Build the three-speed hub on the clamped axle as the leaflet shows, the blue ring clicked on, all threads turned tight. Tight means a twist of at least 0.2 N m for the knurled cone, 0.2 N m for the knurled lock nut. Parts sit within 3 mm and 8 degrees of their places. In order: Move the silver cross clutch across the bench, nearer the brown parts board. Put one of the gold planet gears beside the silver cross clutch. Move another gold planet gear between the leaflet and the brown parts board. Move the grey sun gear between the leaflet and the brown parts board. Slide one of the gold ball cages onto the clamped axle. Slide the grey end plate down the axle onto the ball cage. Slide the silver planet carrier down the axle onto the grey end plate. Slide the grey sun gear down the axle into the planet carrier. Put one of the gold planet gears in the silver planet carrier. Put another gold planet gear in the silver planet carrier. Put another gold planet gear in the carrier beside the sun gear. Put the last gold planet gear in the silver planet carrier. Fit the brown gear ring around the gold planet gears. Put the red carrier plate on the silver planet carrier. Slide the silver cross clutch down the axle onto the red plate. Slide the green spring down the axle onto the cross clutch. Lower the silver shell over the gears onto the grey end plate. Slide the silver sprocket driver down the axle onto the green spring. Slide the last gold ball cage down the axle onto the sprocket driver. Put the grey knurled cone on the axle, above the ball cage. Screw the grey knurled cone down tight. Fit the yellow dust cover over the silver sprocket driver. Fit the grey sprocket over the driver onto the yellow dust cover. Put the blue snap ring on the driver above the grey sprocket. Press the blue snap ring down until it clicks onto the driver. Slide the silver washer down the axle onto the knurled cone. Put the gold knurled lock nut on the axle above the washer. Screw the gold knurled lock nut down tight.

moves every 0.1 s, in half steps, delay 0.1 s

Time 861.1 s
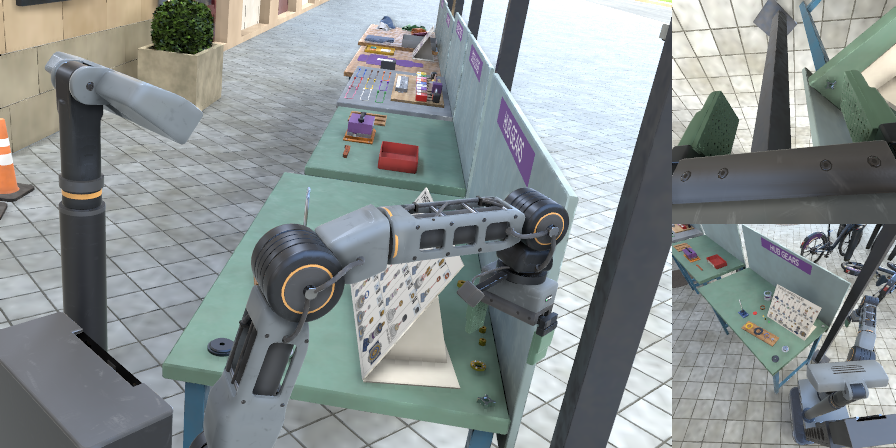C522 R575628470500600500428500570094e497593441

hold
R503506507501494498500
R505516518504486498500
R506528531505478496500
R507538539506470494500
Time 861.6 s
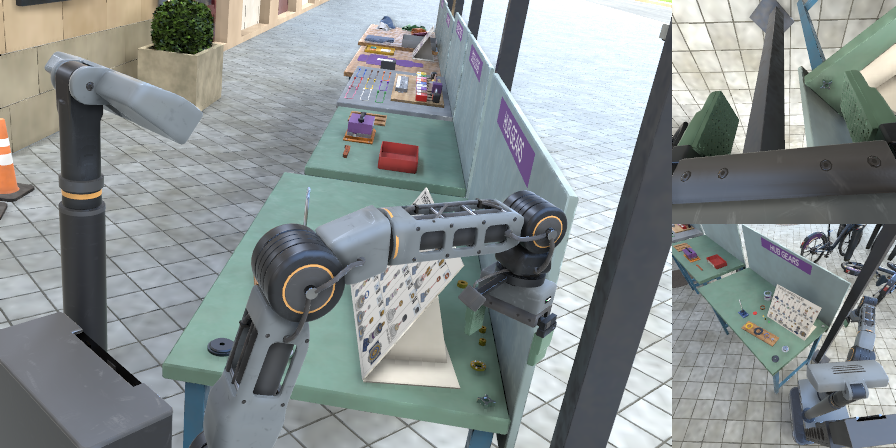C522 R576631474502600503422500563094e497593441

R509542544506466494500
R511544548508464496500
R511544548509462497500
R509546547509462497500
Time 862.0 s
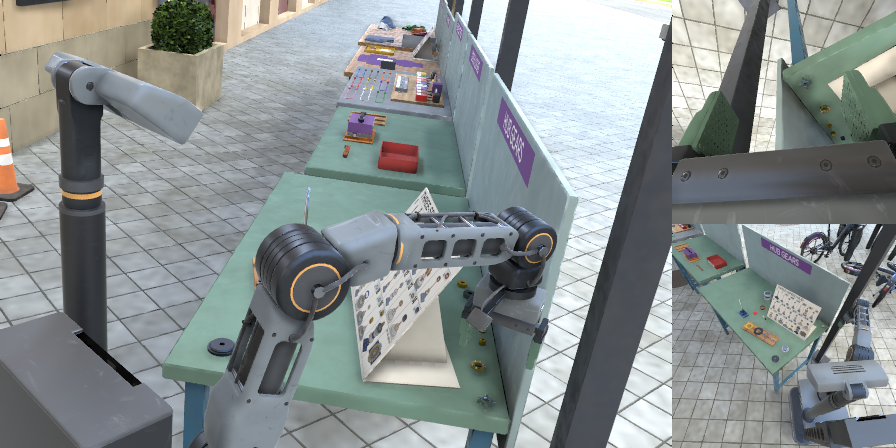C522 R578640483504600508409500541094e499593443

R507544546509464497500
R509540544509466497500
R507532536508472498500
R505526528506478499500
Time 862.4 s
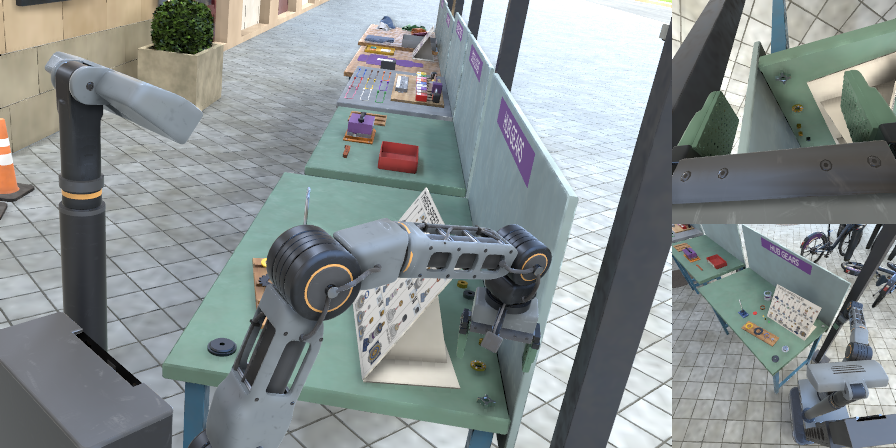C522 R579649492502599515402500518094e503595446

R503516517504486498500
hold
R499500502
R500500500
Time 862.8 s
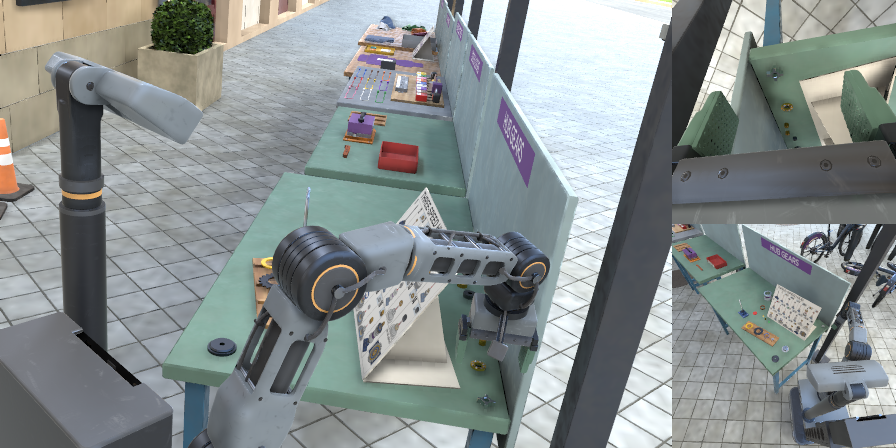C522 R580651495502598517401500511094e504595447

R500500500500500500460
R500500500500504500460
R502504501500510500460
R502506504500516500460
R502510504499524502466
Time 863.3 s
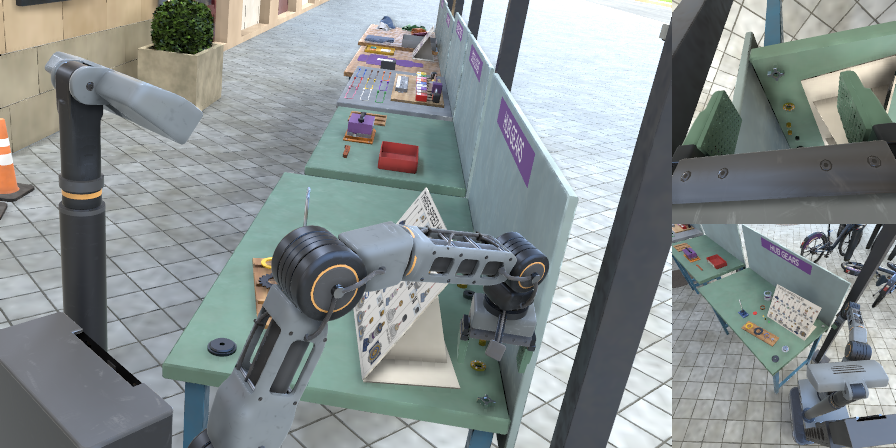C522 R580652495503598517401500516079e504595447

R502512504499530502500
R503516507500534500500
R503516507498536499500
R503516507497538501500
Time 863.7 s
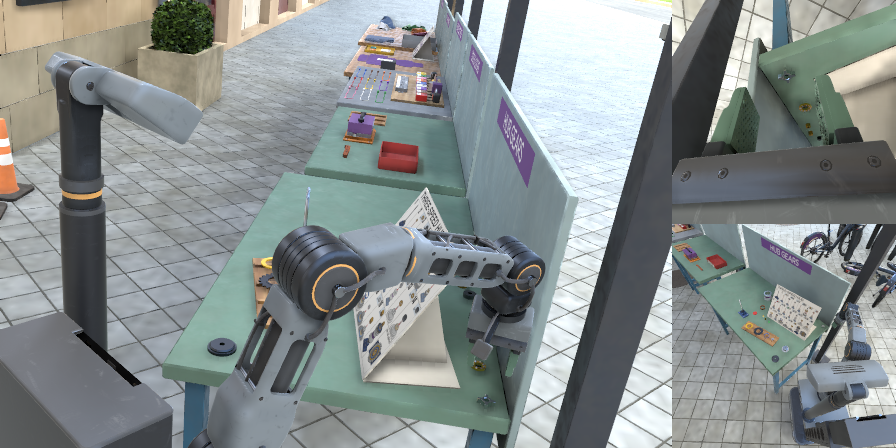C522 R580654496506599516407500537049e503595447

R503516507499538502500
R504518508500538500500
R504520508500536500500
R503520509499536502500
